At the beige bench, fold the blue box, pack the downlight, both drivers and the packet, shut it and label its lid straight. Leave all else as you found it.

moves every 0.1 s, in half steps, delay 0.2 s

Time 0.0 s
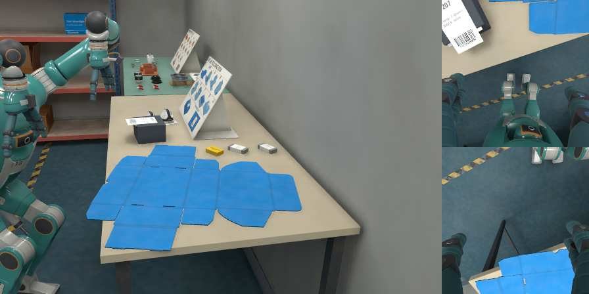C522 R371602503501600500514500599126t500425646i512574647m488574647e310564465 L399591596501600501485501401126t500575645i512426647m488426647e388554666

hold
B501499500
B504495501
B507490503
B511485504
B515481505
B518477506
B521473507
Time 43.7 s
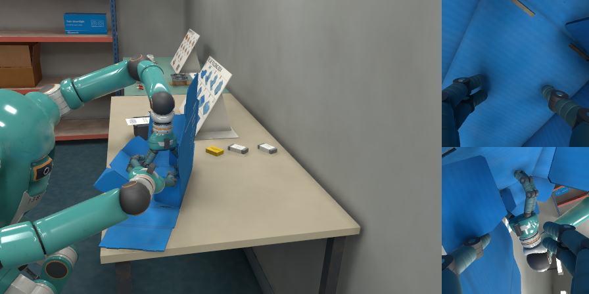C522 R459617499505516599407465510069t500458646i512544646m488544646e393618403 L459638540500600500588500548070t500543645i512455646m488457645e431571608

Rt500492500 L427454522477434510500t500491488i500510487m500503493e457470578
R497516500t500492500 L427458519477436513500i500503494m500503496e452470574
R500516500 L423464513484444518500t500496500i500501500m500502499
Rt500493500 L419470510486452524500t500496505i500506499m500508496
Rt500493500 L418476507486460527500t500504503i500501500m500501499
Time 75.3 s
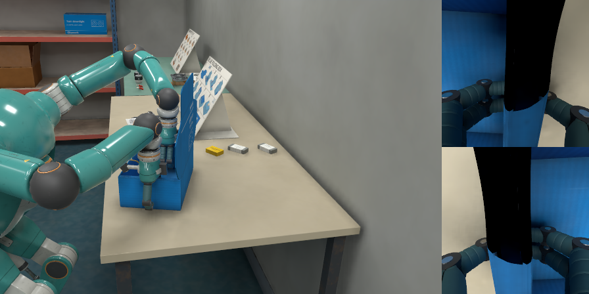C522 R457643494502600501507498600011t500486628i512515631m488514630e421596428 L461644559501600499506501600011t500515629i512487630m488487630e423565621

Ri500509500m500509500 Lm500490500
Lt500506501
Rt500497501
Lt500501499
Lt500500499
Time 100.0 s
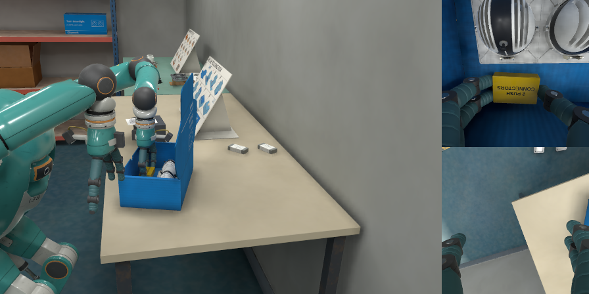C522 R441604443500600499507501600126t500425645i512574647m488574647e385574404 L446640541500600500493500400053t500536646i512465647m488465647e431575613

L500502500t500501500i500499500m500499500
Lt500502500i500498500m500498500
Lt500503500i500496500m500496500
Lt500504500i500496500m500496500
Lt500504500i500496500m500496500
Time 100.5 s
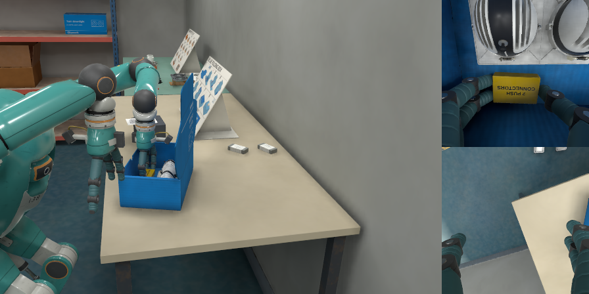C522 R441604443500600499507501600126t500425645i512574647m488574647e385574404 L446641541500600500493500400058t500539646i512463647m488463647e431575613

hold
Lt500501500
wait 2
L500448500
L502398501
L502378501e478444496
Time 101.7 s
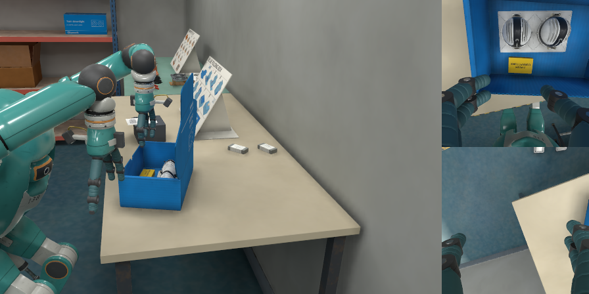C522 R441604443500600500507500600126t500425645i512574647m488574647e385574404 L445609549500600499493499400065t500542646i512460647m488459647e423563620

L481496618e440512595
L479494618e436520592
L479494618e430522585
L481496618
L480496616
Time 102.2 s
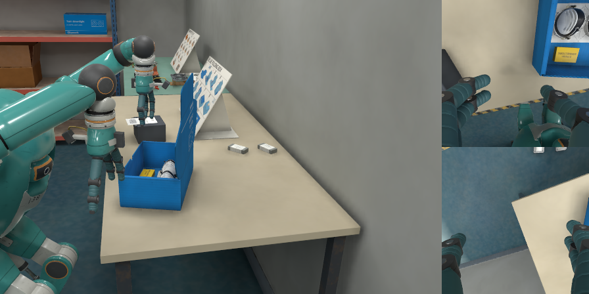C522 R441604443500600500507500600126t500425645i512574647m488574647e385574404 L439606581500600499493499400065t500542646i512460647m488459647e406567646

L480494619503500500500
L480494619
L480494616
L480494616
L482494610
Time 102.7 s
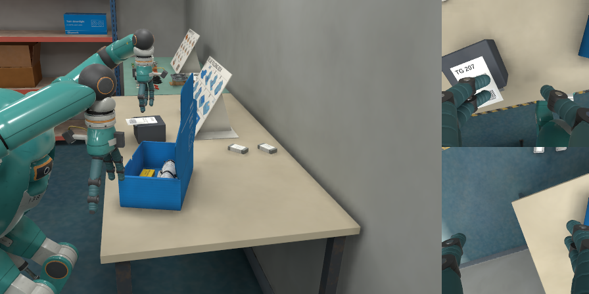C522 R441604443500600500507500600126t500425645i512574647m488574647e385574404 L433605614500600500493500400065t500542646i512459647m488459647e384575662

L490498568
L496500522
hold
L501500498
hold
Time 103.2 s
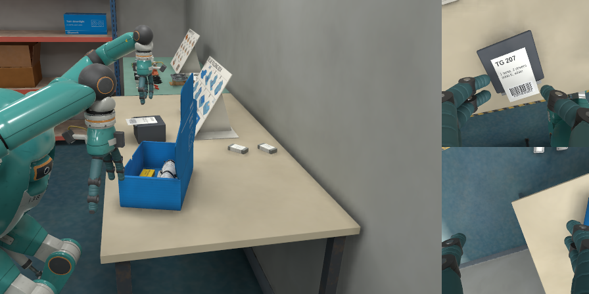C522 R441604443500600499507501600126t500425645i512574647m488574647e385574404 L430604629500600500493500400065t500542646i512459647m488459647e374578666

hold
B501501496
B504504484
B507509466
B511513451
B513516441
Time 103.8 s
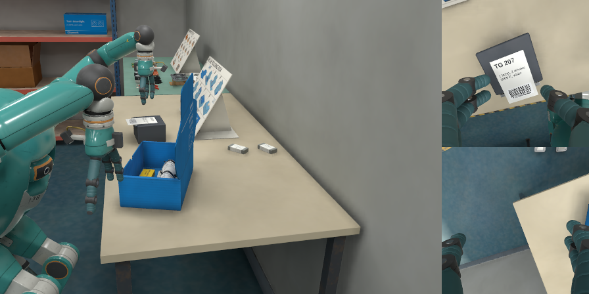C522 R439604441500600499510500599126t500425645i512574647m488574647e380574403 L434604626500600500490500400065t500542646i512459647m488459647e383578665

B515517435
B515516437
B513514444
B510511455
B506508470
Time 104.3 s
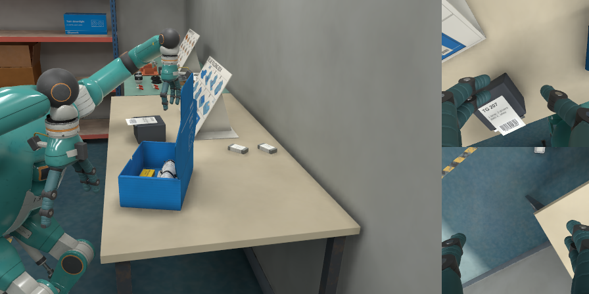C522 R424604426500600499532501595126t500425645i512574647m488574647e358574402 L461604608500600500468500405065t500542646i512459647m488459647e420578657

hold
hold
hold
hold
hold
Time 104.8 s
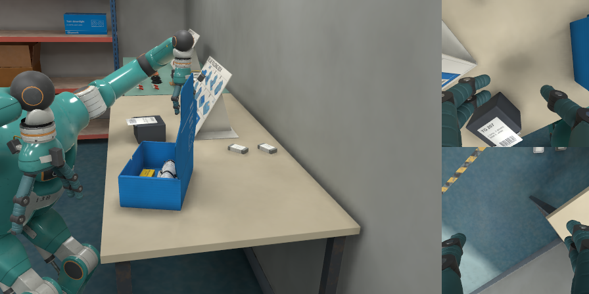C522 R418604422500600499539500592126t500425645i512574647m488574647e352574403 L468604601500600500461500408065t500542646i512459647m488459647e428578654

hold
hold
L538512500502490497500
L580528499505480494500
L598546498506476492500
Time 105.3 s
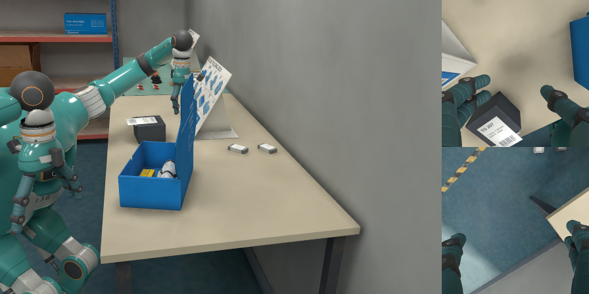C522 R418604423500600499539501592126t500425645i512574647m488574647e353574403 L474606601501600502466502406065t500542646i512459647m488459647e429578653

L600558499506474489500t500504500i500496500m500496500
L600562499507474488500t500512500i500487500m500487500
L600564499507474488500t500513500i500487500m500487500
L601562501507474485500
L600558502506472482500e540506462
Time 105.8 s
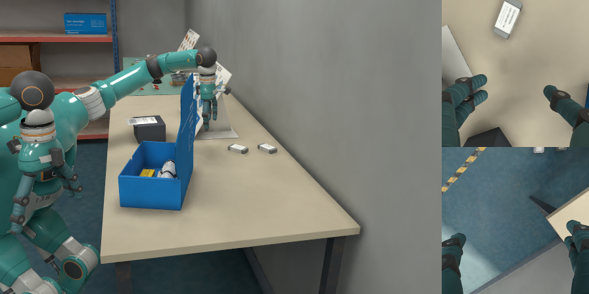C522 R418604422500600499539501592126t500425645i512574647m488574647e353574403 L501621601509599509490510401088t500553646i512448647m488448647e440579645

L603546505509466476500
L606526507512460469500
L609502510506444467500
L608482511496430466500
L603492512488432473500
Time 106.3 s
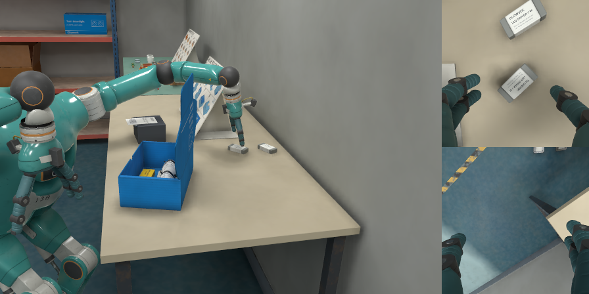C522 R418604422500600499539501592126t500425645i512574647m488574647e352574403 L527629603524595521527515405092t500555646i512446647m488446647e452581632

L595512511486442479500
L563516507491464488500
L524506501497486495500
hold
hold
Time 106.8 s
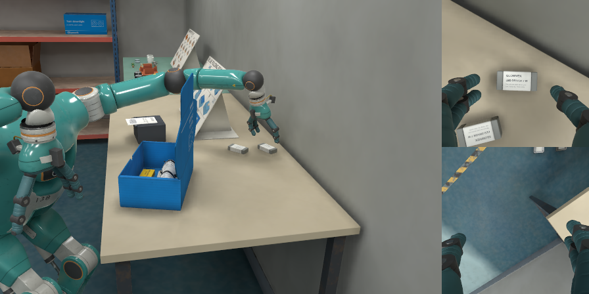C522 R418604422500600499539501592126t500425645i512574647m488574647e353574403 L547629606528593525566500425092t500556646i512446647m488446647e461585617

L503522502
L505544504
L506554505
L506548505
L505528504
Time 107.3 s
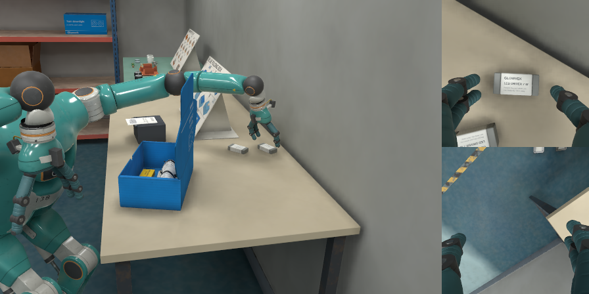C522 R418604422500600499539501592126t500425645i512574647m488574647e353574403 L548637607528593525566500424092t500556646i512446647m488446647e461588618

L502510501
hold
Lt500495500i500504500m500504500
Lt500494500m500505500
Li500504500
Li500505500m500505500
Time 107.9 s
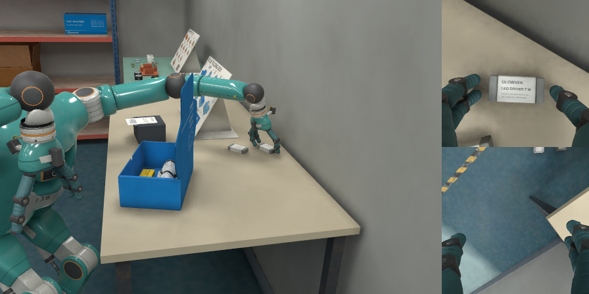C522 R418604422500600499539501592126t500425645i512574647m488574647e352574403 L548641607528593525566500424086t500552646i512449647m488449647e462589618

Lm500505500
Lt500499500i500505500m500505500
Lt500497500i500505500m500505500
Lt500497500i500505500m500505500
Lt500496500i500505500m500505500
Lt500497500i500505500m500505500
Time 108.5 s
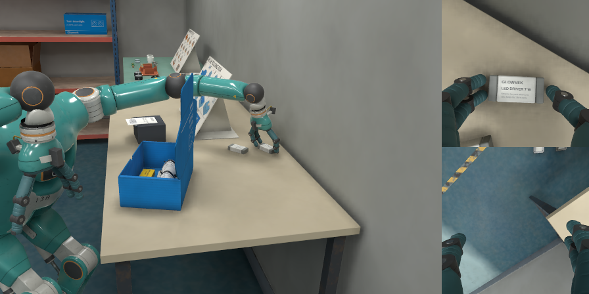C522 R418604422500600499539501592126t500425645i512574647m488574647e352574403 L548641607528593525566500424075t500548646i512456647m488456647e462589618

Lt500496500i500505500m500505500
Lt500501500i500501500m500501500
Lt500495500i500503500m500503500
Lt500489499i500507499m500507499
Lt500485499i500510499m500510499
hold
Lt500485499i500512499m500512499
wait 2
L500486500
L498466499500502500500
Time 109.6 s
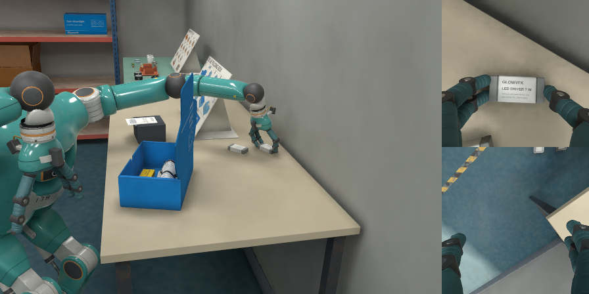C522 R418604422500600499539501592126t500425645i512574647m488574647e352574403 L548641607528593525566500424068t500545646i512460647m488460647e462589618

L487432500499506502500
L470408502498514506500e484456518
L438418505496532512500e464454553
L406448503495550519500e450472580
L388468503492558519500e437486593
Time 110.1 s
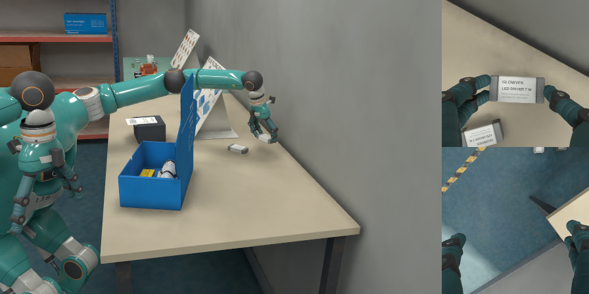C522 R418604422500600499539501592126t500425645i512574647m488574647e352574403 L544625607528594521559501419067t500545646i512460647m488460647e457581623

L383476500491562518500
L384480495489560517500
L383480490490558515500
L384480483490558513500
L386480477488554509500
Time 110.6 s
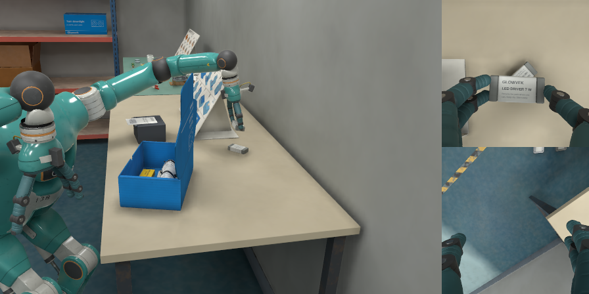C522 R418604422500600499539500592126t500425645i512574647m488574647e352574403 L513617606519598501508500400067t500545646i512460647m488460647e440579645

L388480465491550505500
L392480456492546504500
L398478445492542504500
L401478438493538502500
L407480427494536501500
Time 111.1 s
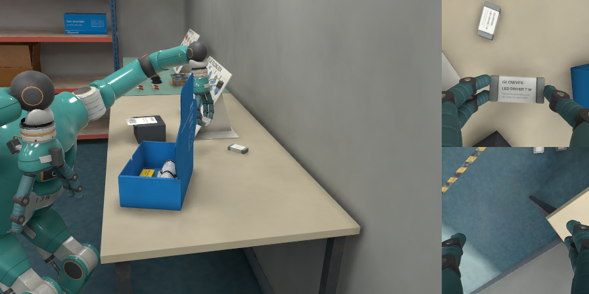C522 R418604422500600499539501592126t500425645i512574647m488574647e353574403 L483612597511598487462492408067t500545646i512460647m488460647e427579655

L416484416494536501500
L429488406496536499500
L439490399494536498500
L451496390494538498500e558478449
L465504389494540495500e561476439
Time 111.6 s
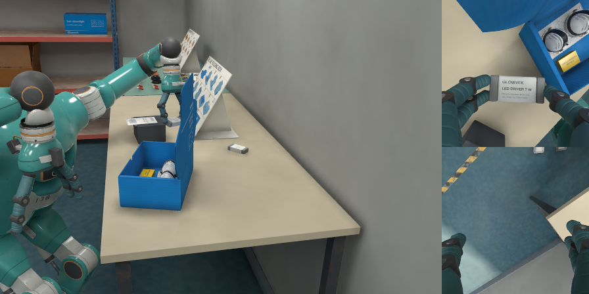C522 R418604423500600499539501592126t500425645i512574647m488574647e353574403 L461607575507598480433490427067t500545646i512460647m488460647e433577650

L478508386492542494500e564478425
L489516385492544494500e566488419
L500520383492544494500e562492414
L507524384491544493500
L513528386490544490500
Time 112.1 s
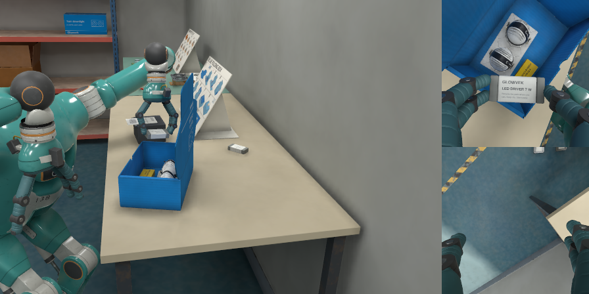C522 R418604423500600499539501592126t500425645i512574647m488574647e353574403 L454609544503596473409491459067t500545646i512460647m488460647e451572629

L518534390490542490500
L520544396490540490500e539524418
L520558406490536490500e530528432
L514582437491524493500e523542457
L509598469495512496500e517546485
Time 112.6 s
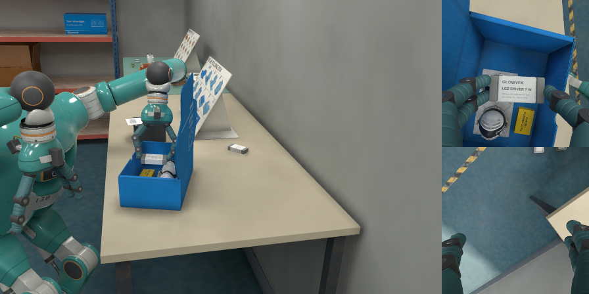C522 R418604422500600499539501592126t500425645i512574647m488574647e353574403 L458619513498594465400497498067t500545646i512460647m488460647e463577605

L505582491
L501552498498500499500
L499528502
L500514503t500489499i500509499m500509499
Lt500496500i500503500m500503500
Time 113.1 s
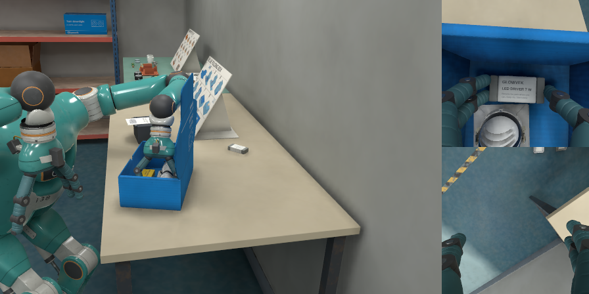C522 R418604422500600499539501592126t500425645i512574647m488574647e353574403 L459638507497593463400500507067t500545646i512460647m488460647e465585603

L502502501t500501500i500499500m500499500
Lt500502500i500498500m500498500
Lt500503500i500497500m500497500
Lt500504500i500496500m500496500
Lt500504500i500493500m500494500
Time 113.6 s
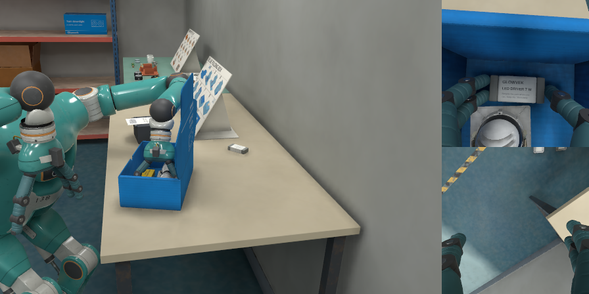C522 R418604422500600499539501592126t500425645i512574647m488574647e353574403 L460640507498593463400500507072t500547646i512459647m488458647e465586603

Lt500501500
Lt500499500
hold
hold
hold
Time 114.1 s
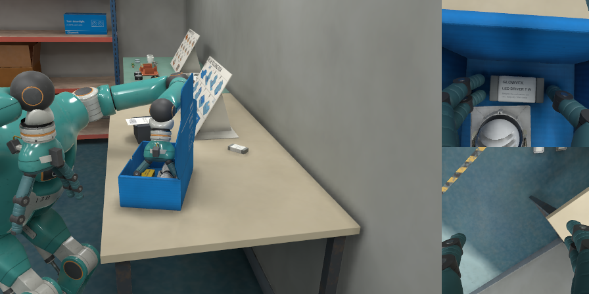C522 R418604422500600499539501592126t500425645i512574647m488574647e353574403 L460640507498593463400500507080t500550646i512452647m488452647e465586603

L497452508500494503500
L490404520501486506500
L477396545501470511500e476448540
L467412568504454518500t500504500i500496500m500496500e467448561
L463422583504446524500t500506500i500494500m500493500
L464432588503442525500
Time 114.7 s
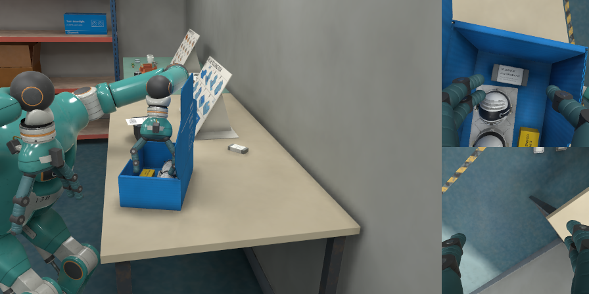C522 R418604422500600499539500592126t500425645i512574647m488574647e353574403 L455619516498593463402492484082t500550646i512451647m488452647e460575612

L469440598503438525500
L477448604505436527500
L489460611505436527500
L503472612506438525500
L521488613506442522500
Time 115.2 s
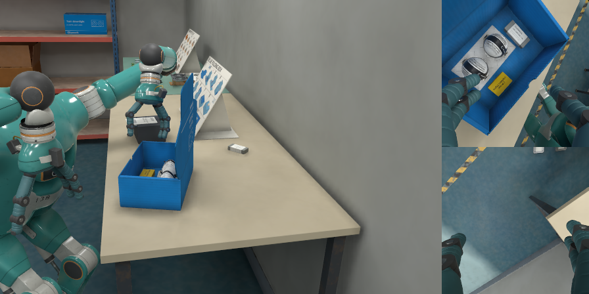C522 R418604422500600499539500592126t500425645i512574647m488574647e352574403 L448604543498593464430473434092t500555646i512446647m488446647e446572636

L536504612505448519500
L550520608505454519500
L558530601505458517500
L567536593507460513500
L573540588509462512500
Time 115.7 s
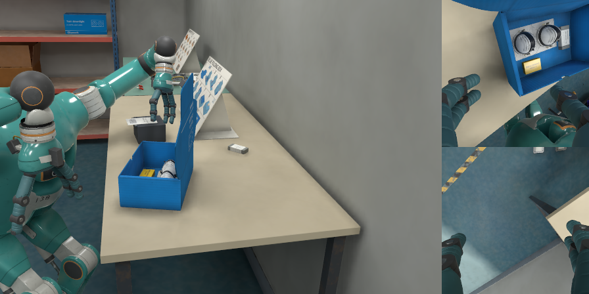C522 R418604423500600499539500592126t500425645i512574647m488574647e352574403 L458606573498594466475466409092t500555646i512446647m488446647e427578655

L577542581507466511500
L582544574508464509500
L588546569510462510500
L593544563513458510500
L599540552515452510500
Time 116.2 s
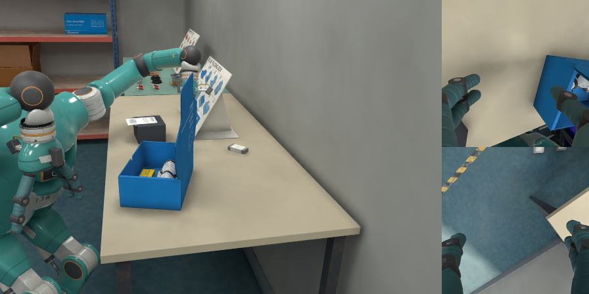C522 R418604422500600499539501592126t500425645i512574647m488574647e352574403 L481619597497596472516473405092t500555646i512446647m488446647e424580657

L605534542518446509500
L613526525523438510500e580500441
L616520507527430508500
L610522492529428502500
L595534486526436500500
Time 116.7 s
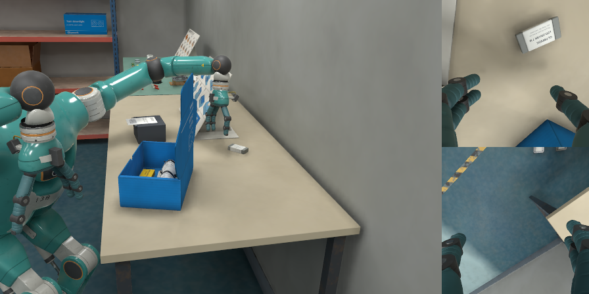C522 R418604423500600499539501592126t500425645i512574647m488574647e353574403 L508626606498599488563491422092t500555646i512446647m488446647e442580644

L558522487517460498500
hold
hold
hold
hold
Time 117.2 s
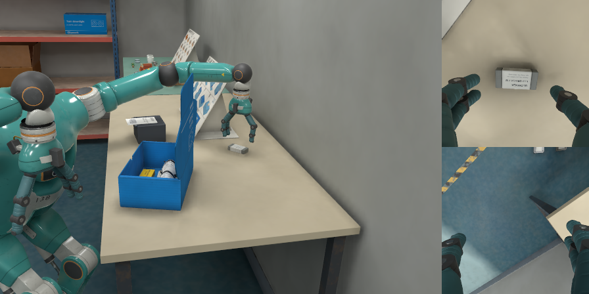C522 R418604423500600499539501592126t500425645i512574647m488574647e353574403 L521630605500600500584500445092t500555646i512446647m488446647e452582632

hold
L500500497
L501500496
hold
hold
hold
